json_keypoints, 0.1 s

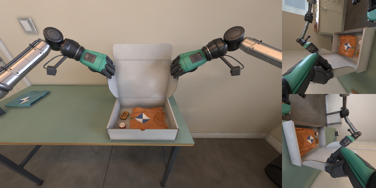R 637 -169 245, 62 24 -75, -39 92 -3, 0, tips 15 40 124, 20 53 125, 4 53 125, -13 52 122, -28 52 109. L 637 154 244, 61 -26 -75, 42 91 2, 0, tips 15 -38 124, 21 -52 125, 4 -51 126, -12 -51 123, -28 -50 110. Base. Head 0 22. Camera 187 0 441, 83 0 -56, 0 -100 0
{"right": {"points": [562.8, -198.0, 334.6, 640.8, -178.1, 245.1, 633.0, -159.7, 244.6], "thumb": [15.1, 39.8, 124.0], "index": [20.4, 53.5, 125.0], "middle": [3.5, 53.5, 125.1], "ring": [-12.6, 52.2, 122.0], "little": [-27.7, 52.1, 109.0]}, "left": {"points": [564.7, 185.2, 334.0, 641.7, 162.7, 244.3, 633.3, 144.5, 243.8], "thumb": [15.3, -38.0, 124.4], "index": [21.4, -51.6, 124.8], "middle": [3.6, -51.3, 125.5], "ring": [-12.3, -50.5, 122.5], "little": [-28.3, -49.8, 109.6]}, "base": [0.0, 0.0, 0.000], "head": [0.002, 0.382]}

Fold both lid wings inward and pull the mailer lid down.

{"right": {"points": [556.4, -180.9, 334.4, 637.3, -172.0, 245.7, 632.3, -152.6, 245.3], "thumb": [17.1, 53.4, 119.1], "index": [20.1, 47.9, 123.0], "middle": [3.8, 50.6, 123.8], "ring": [-11.9, 48.0, 120.3], "little": [-27.5, 51.8, 108.9]}, "left": {"points": [557.5, 167.7, 333.4, 637.1, 156.7, 243.7, 631.7, 137.5, 243.5], "thumb": [17.2, -53.1, 119.2], "index": [20.4, -46.6, 122.9], "middle": [4.2, -47.6, 123.7], "ring": [-12.3, -46.5, 120.7], "little": [-28.0, -49.3, 109.0]}, "base": [0.0, -0.1, 0.000], "head": [-0.001, 0.384]}
